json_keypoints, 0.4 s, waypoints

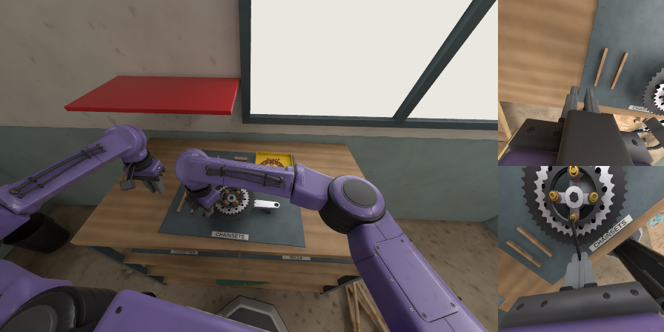R 365 209 107, 0 2 -100, -43 -90 -2, 4. L 399 408 123, 0 0 -100, 13 -99 0, 16. Base. Head 13 46. Camera 130 20 595, 68 15 -72, 22 -98 0
{"right": {"points": [365.0, 206.5, 226.7, 370.5, 219.4, 107.0, 360.3, 197.9, 106.5]}, "left": {"points": [399.2, 407.8, 242.6, 401.5, 390.1, 122.6, 396.7, 425.5, 122.6]}, "base": [0.0, 0.0, 0.000], "head": [0.220, 0.800]}

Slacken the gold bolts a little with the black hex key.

{"right": {"points": [361.4, 202.1, 225.5, 365.9, 211.5, 105.5, 358.6, 192.9, 105.5]}, "left": {"points": [398.4, 406.2, 242.9, 400.6, 388.7, 122.9, 395.8, 424.1, 123.0]}, "head": [0.218, 0.801]}
